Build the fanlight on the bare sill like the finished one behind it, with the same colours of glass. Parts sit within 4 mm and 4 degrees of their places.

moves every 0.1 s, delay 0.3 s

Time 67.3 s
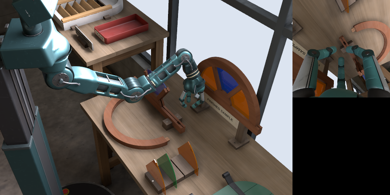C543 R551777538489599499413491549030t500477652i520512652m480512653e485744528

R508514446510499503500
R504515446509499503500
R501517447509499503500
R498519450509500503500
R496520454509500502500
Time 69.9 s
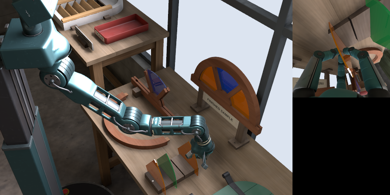C543 R552807490478592532415466540008t500488653i512507653m490506653e485751490

Rt500509495i486492492m514492492
Rt500517489i474485483m524486483
Rt500523482i466481473m532482473
Ri468481474
Rm530483474
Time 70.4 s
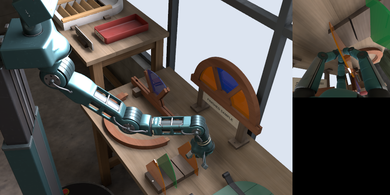C543 R552807490478592532415466540001t500493653i511506653m493504652e485751489

R500499500t500522485
R500495500e500496500
R500487500e500488500
R500479500e500481500
R500473500e500478500
R500472500e500478500
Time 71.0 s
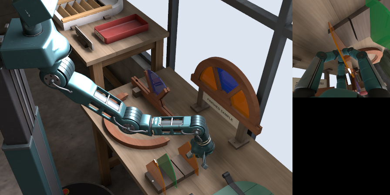C543 R552806490478592532415466540000t500494651i510506653m495503652e485750490

R500477500e500479500
R500480500e500479500
R500480500e500479500
R500481500e500479500
R499487500e499482500
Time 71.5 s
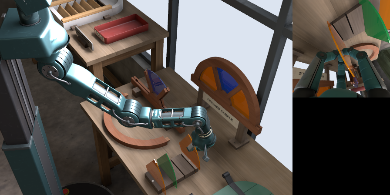C543 R552795490479592532415466540000t500494651i510506653m495503652e485740490

R499495500
hold
hold
hold
hold
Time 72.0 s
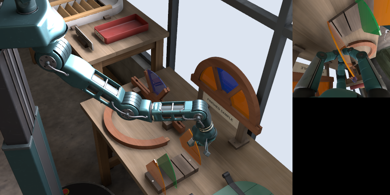C543 R552786490479592532415466540000t500494651i510506653m495503652e484731490

R499499508
R498499518
R497499530501499501500
R496498539
R494498548
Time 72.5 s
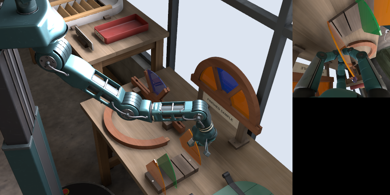C543 R552786491479592532415466540000t500494651i510506653m495503652e484731490

R492499554501500501500
R492498556
R490497556502500501500
R489497555
R489497555
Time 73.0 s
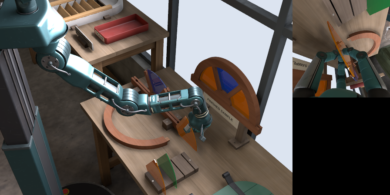C543 R550786510478592533415465539000t500494651i510506653m495503652e482735500

R488500554501499500500
R487502550
R486506542
R486509533501500500500
R488510522
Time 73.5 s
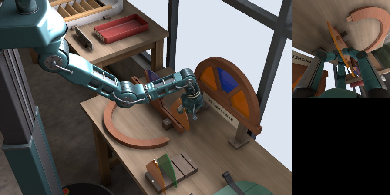C543 R544785542477591534415464538000t500494651i510506653m495503652e479737514

R491508515
R494506509
R496504506
hold
R499500501
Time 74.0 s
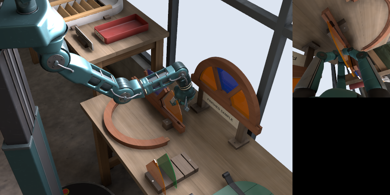C543 R538789557477591535415464537000t500494651i510506653m495503652e474739521

hold
hold
R500499500
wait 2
R500501500501500502500
R500502500502501503500
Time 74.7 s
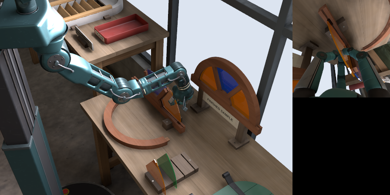C543 R536791559477591535415463537000t500494651i510506653m495503652e473740522

R500502500503501504500
R500502501503501504500
R500502500
R500502501
R499501500
hold
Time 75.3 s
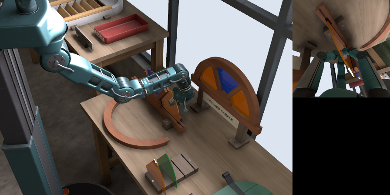C543 R536792560472588538417458537000t500494651i510506653m495503652e475738521

hold
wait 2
R500500500
R499501500
R499502500
R499503501
